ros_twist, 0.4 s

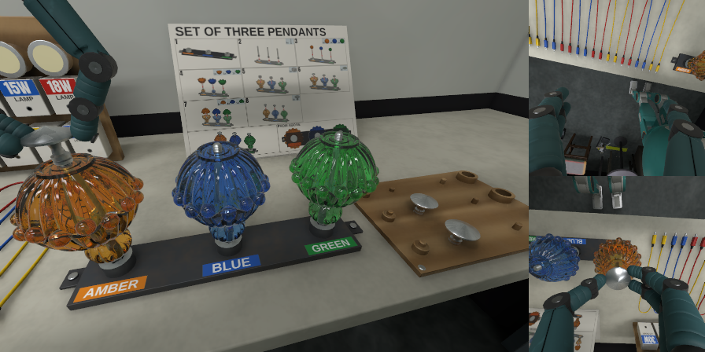R 406 84 182, 0 0 -100, -2 100 0, 29, tips 0 -23 145, 12 22 146, -12 23 147. L 335 372 292, 0 0 -100, 7 -100 0, 126, tips 0 75 145, 12 -74 147, -12 -74 147. Base. Head -18 32. Camera 193 -27 243, 80 -26 -53, -31 -95 0

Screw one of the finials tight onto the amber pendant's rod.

right_twist: {linear: {x: -0.005, y: 0.001, z: 0.000}, angular: {x: 0.00, y: -0.01, z: -2.07}}
right_gripper: {position: 0.014}
right_thumb: {thumb_x: 0.000, thumb_y: 0.000, thumb_z: 0.000}
right_index: {index_x: 0.000, index_y: 0.000, index_z: 0.000}
right_middle: {middle_x: 0.000, middle_y: 0.000, middle_z: 0.000}
left_twist: {linear: {x: 0.000, y: 0.000, z: 0.000}, angular: {x: 0.00, y: 0.00, z: 0.00}}
left_gripper: {position: 0.126}
left_thumb: {thumb_x: 0.000, thumb_y: 0.000, thumb_z: 0.000}
left_index: {index_x: 0.000, index_y: 0.000, index_z: 0.000}
left_middle: {middle_x: 0.000, middle_y: 0.000, middle_z: 0.000}
cmd_vel: {linear: {x: 0.000, y: 0.000}, angular: {z: 0.000}}
head: {pan: 0.00, tilt: 0.00}
